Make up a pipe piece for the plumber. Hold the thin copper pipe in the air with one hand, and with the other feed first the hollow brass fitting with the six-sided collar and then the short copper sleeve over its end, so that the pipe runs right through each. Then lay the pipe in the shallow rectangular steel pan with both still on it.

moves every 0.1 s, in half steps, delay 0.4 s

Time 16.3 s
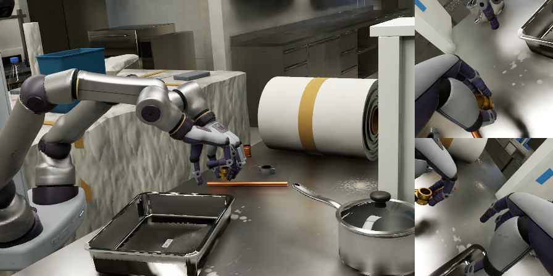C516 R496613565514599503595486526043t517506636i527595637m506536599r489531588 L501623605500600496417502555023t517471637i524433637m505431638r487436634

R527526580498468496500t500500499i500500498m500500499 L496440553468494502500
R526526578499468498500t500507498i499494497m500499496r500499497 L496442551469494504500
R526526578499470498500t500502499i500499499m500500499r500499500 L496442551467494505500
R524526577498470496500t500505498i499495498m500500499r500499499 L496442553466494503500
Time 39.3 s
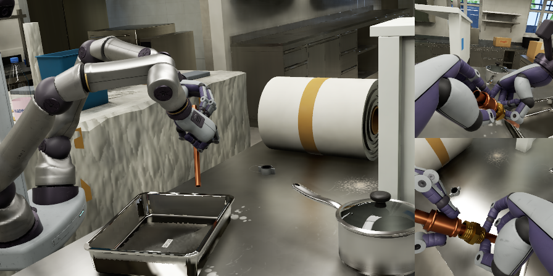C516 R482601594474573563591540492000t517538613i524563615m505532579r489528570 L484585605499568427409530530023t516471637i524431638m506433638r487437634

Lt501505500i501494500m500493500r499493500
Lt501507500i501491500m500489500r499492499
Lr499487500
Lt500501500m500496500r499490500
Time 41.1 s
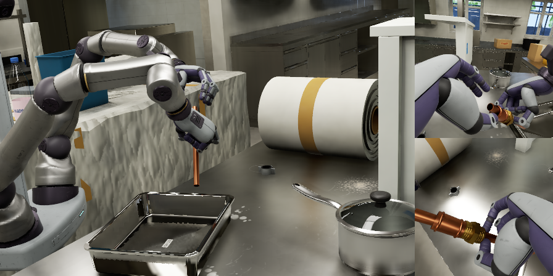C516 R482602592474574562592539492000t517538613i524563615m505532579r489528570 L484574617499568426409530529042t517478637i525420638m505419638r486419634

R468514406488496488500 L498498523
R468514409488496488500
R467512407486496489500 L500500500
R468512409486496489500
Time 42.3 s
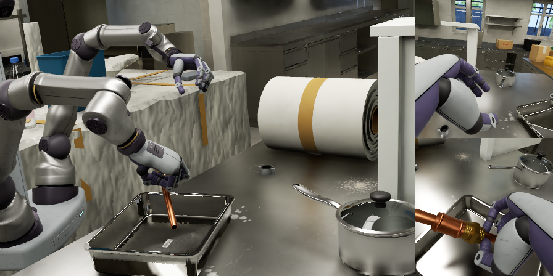C516 R463611537490591539599513493000t517538613i524563615m505532579r489528570 L481569636499568426409530530042t517478637i525420638m506419638r486419634

hold
R500510500495500498500
R498524501487498495500
R496540502477496493500
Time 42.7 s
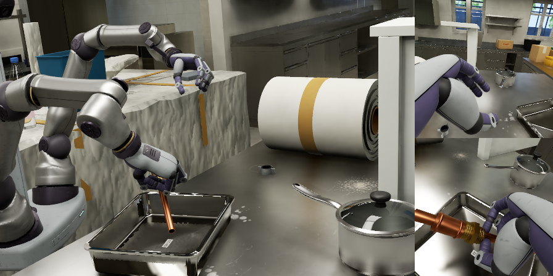C516 R463611535491592538599513494000t517538613i524563615m506532579r489528570 L481569636499568426409530530042t517478637i525420638m505419638r486419634

R498554501471496494500
R498570501472498493500
R498578501477500493500
R498580501480500494500
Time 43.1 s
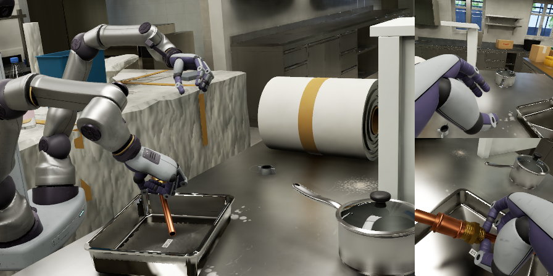C516 R463615534492594532599510494000t517538613i524563615m506532579r489528570 L481569636499568426409530530042t517478637i525420638m506419638r486419634

R498574501482500495500
R497556499486500498500
R500538500488500497500
R500524500489500496500
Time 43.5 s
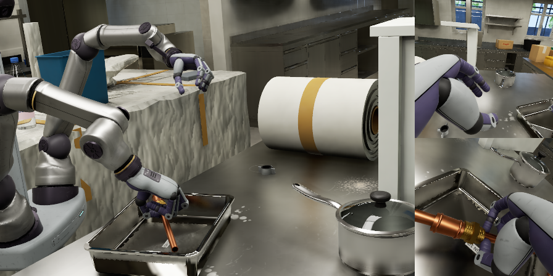C516 R463631534496599514600504494000t517538613i524563615m506532579r489528570 L481569636499568426409530530042t517478637i525420638m506419638r486419634

R500518500492500497500
R500510500
hold
hold
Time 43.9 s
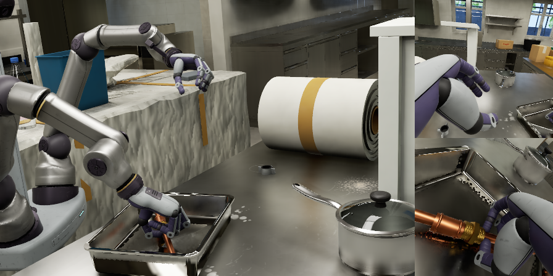C516 R463642533499600503600501494000t517538613i524563615m506532579r489528570 L481569636499568426409530530042t517478637i525420638m506419638r486419634

hold
hold
hold
hold
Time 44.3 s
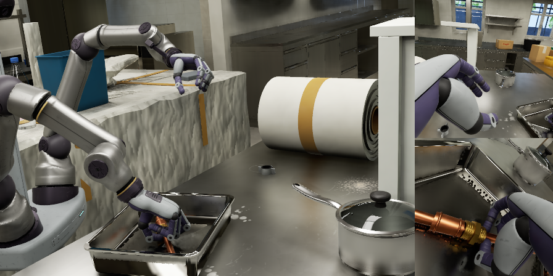C516 R463644533500600501600500494000t517538613i524563615m505532579r489528570 L481569636499568426409530530042t517478637i525420638m505419638r486419634

hold
Rt501504498i500494496
Rt500501499i500499499
Rt500499500i500501500
Rt500498500i500501500
Rt500497501i500502500
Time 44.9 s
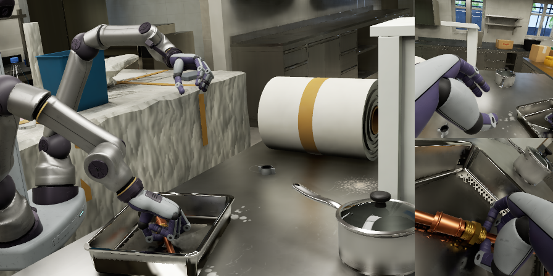C516 R463644533500600501600500494000t517538613i524563615m505532579r489528570 L481569636499568426409530530042t517478637i525420638m506419638r486419634

Rt500497502i500502500
Rt500494499i501508499m500500505r500500505
R500500500t501490501i501512499m500502510r500501510
Rt501490502i501509499m500502510r500501512
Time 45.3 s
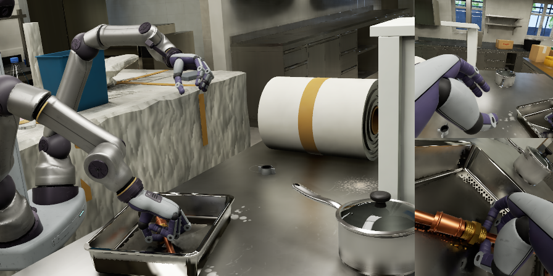C516 R463644533500600501600500494000t517536613i524565615m505532579r489528570 L481569636499568426409530530042t517478637i525420638m506419638r486419634

Rt500496501m500503510r500502510
Rt500500499m500502509r500502507
Rm500502507r500502505
R500494500m500501504r500501503
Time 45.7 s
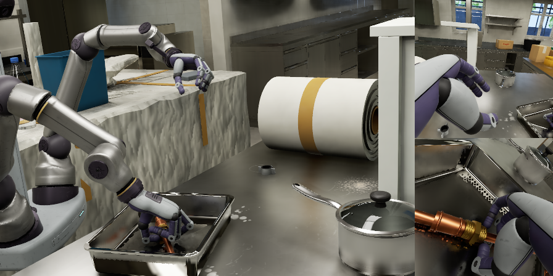C516 R463644534500600501600500494010t517527614i525575614m505533586r489528578 L481569636499568426409530530042t517478637i525420638m505419638r486419634

R500478500m500501503
R501458502
R497440504
R493424503
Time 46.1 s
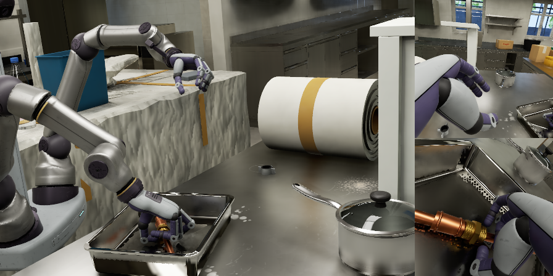C516 R463644533500600501600500494014t517526614i525577614m506536597r489531587 L481569636499568426409530530042t517478637i525420638m506419638r486419634

R486410507
R481402511
R479402512
R481410511
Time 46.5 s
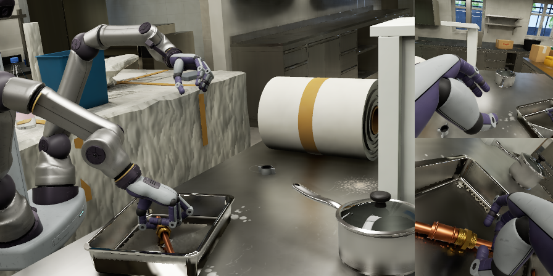C516 R462633534500600500600500494014t517526614i525577614m505536599r489531588 L481569636499568426409530530042t517478637i525420638m505419638r486419634

R485428510
R489454505
R496480502
hold
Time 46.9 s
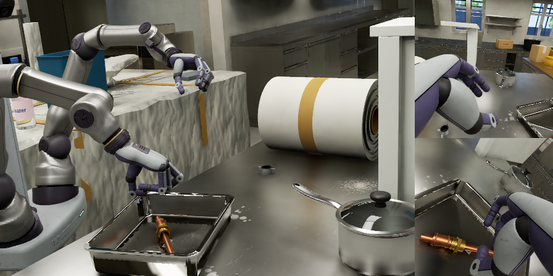C516 R457610536500600500600500494014t517526614i525577614m505537599r489531588 L481569636499568426409530530042t517478637i525420638m506419638r486419634

hold
R500500500
hold
hold
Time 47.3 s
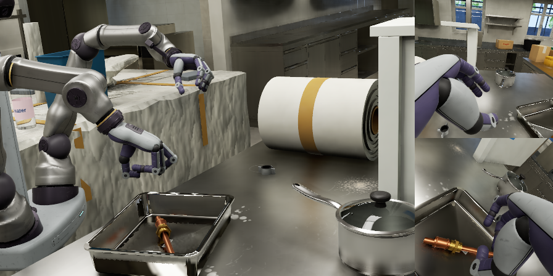C516 R456604537500600501600500494014t517526614i525577614m505537599r489531588 L481569636499568426409530530042t517478637i525420638m506419638r486419634

hold
hold
hold
hold
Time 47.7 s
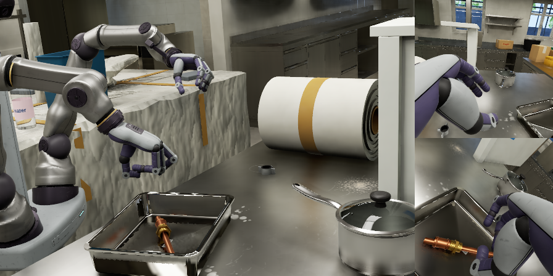C516 R456604537500600501600500494014t517526614i525577614m505537599r489531588 L481569636499568426409530530042t517478637i525420638m506419638r486419634

hold
hold
hold
hold
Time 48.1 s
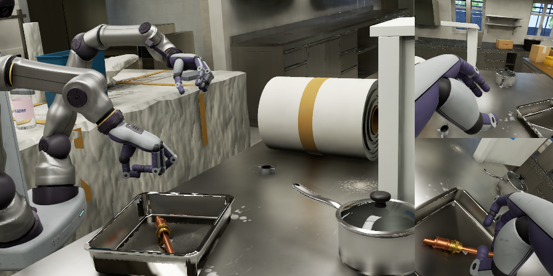C516 R456604537500600501600500494014t517526614i525577614m505537599r489531588 L481569636499568426409530530042t517478637i525420638m506419638r486419634

done
